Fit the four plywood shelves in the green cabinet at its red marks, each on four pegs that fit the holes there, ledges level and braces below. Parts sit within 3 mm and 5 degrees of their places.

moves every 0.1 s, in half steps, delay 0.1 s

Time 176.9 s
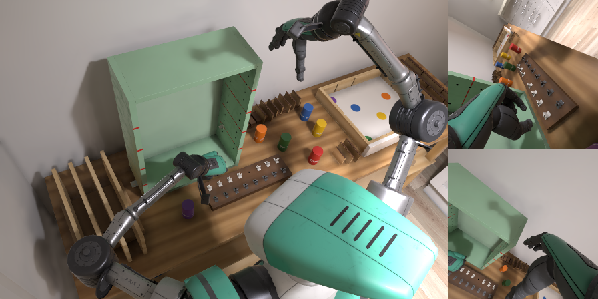C554 R552642424500600500453501588096t515488623i521606624m504606625r487607622l472604602e629648390 L515757408488596525411501454010t515471624i515436626m507456574r490460566l478461559e449710319

L501530496491490485500
L501532498
L501526498502500501500e500502500
L500516500
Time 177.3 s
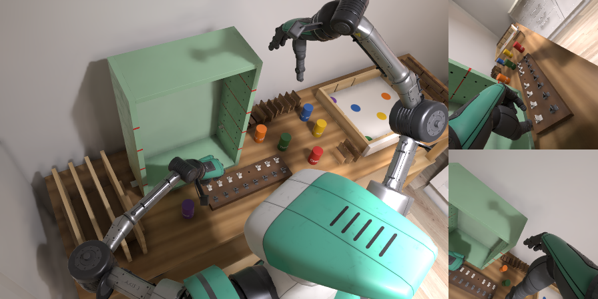C554 R552642424500600500453501588096t515488623i521606624m504606625r487607622l472604602e629648390 L516763407495598519415506448010t515471624i515436626m507456574r490460566l478461559e449714318

hold
hold
L501498498
L501502498
L500516500
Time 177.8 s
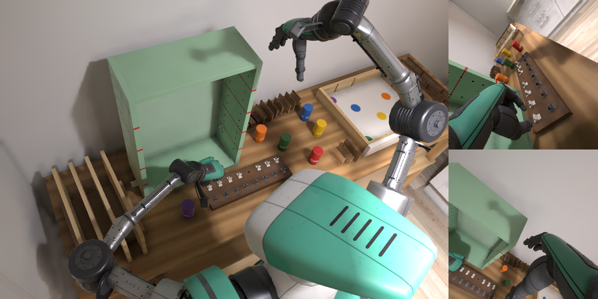C554 R552642424500600500453501588096t515488623i521606624m504606625r487607622l472604602e629648390 L516764407494598520414505449010t515471624i515436626m507456574r490460566l478461559e449713318

L499530502
L500530500497500501500
L501524498
L501516498
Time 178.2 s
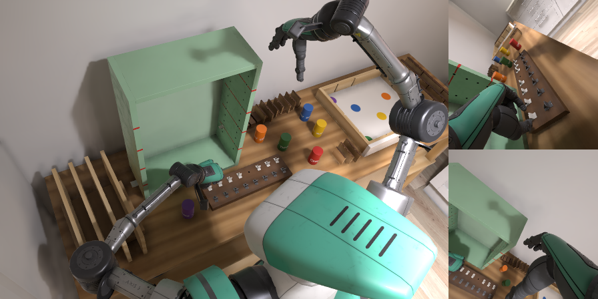C554 R552642424500600500453501588096t515488623i521606624m504606625r487607622l472604602e629648390 L515769407494598519414505449010t515471624i515436626m507456574r490460566l478461559e450715318

L501508498
L500502500
hold
hold
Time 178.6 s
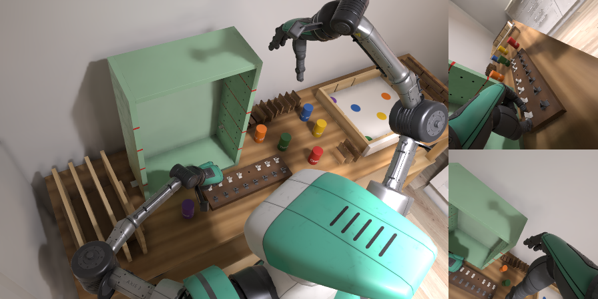C554 R552642424500600500453501588096t515488623i521606624m504606625r487607622l472604602e629648390 L515772407494598519414505449010t515471624i515436626m507456574r490460566l478461559e450716318

hold
Lt500495500i501507500
hold
Lt500495500i501507500
Lt500496500i501506500
Lt500499500i501504499
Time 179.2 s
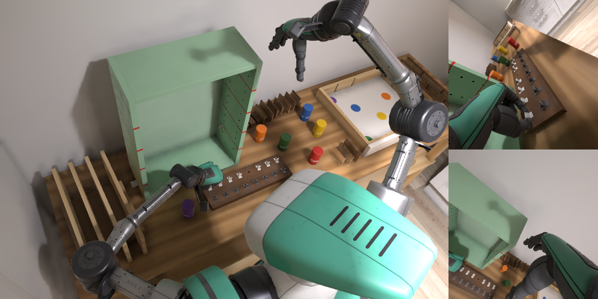C554 R552642424500600500453501588096t515488623i521606624m504606625r487607622l472604602e629648390 L515772407494598519414505449003t515466625i516441626m507456574r490460566l478461559e450716318

Lt500496498i501507497m500500498r500500498l501500499
Lm500500497r500500497l501500498
Lm500500497l500500497
Lm500500497r500500497
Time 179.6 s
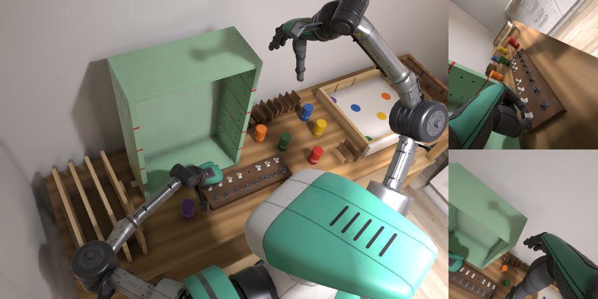C554 R553642424500600500453501588096t515488623i521606624m504606625r487607622l472604602e629648390 L516772407494598519414505449002t515466624i516442626m507456572r490460564l479461558e450716318

Lm500500497l500499498
Lr499499498
hold
L500496500
L500494500
L501492498
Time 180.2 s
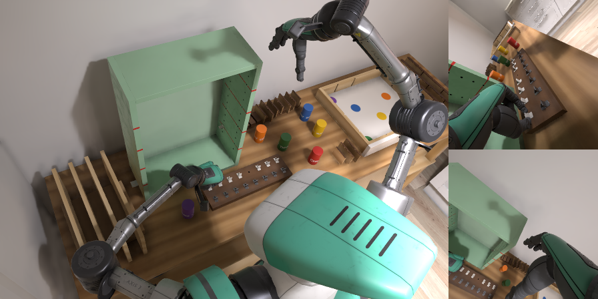C554 R553642424500600500453501588096t515488623i521606624m504606625r487607622l472604602e629648390 L516771407494598519414505449002t515466624i516443626m507456569r490459561l479460555e450716318

L499494497
hold
L500498500
hold
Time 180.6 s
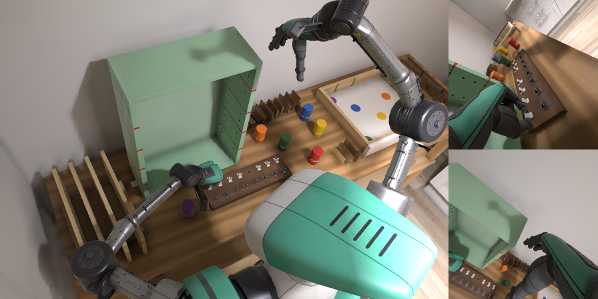C554 R552642424500600500453501588096t515488623i521606624m504606625r487607622l472604602e629648390 L515771407494598519414505449002t515467624i516443626m507456569r490459561l479460555e450716318

hold
L501486498
L501470498
L500448500t501496499i501504499
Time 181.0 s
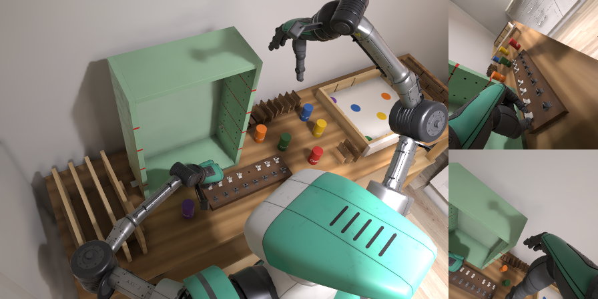C554 R552642424500600500453501588096t515488623i521606624m504606625r487607622l472604602e629648390 L516768407494598519414505449002t515467624i516443625m507456569r490459561l479460555e450716318

L500434500502502501500
L499444502508508510500
L498464503513516520500e499472509
L499480504516520527500
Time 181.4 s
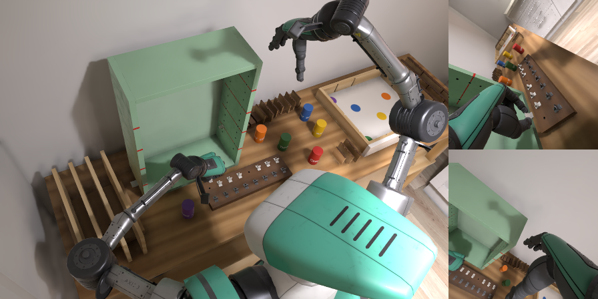C554 R552642424500600500453501588096t515488623i521606624m504606625r487607622l472604602e629648390 L515757407490597523412502452002t516467624i516443626m507456569r490459561l479460555e449711318

L498486506516520527500
L498490506516520527500
L496490507516520527500
L494492508515520529500
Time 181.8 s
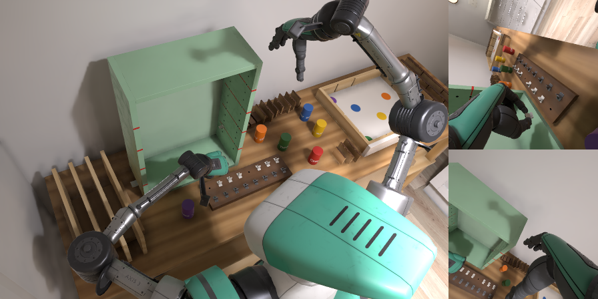C554 R552642424500600500453501588096t515488623i521606624m504606625r487607622l472604602e629648390 L514754409475590537407488466002t516467624i516443626m507456569r490459561l479460555e450707321

L494494508516518530500
L496494509517518528500
L496496509516520527500
L494496508516520527500
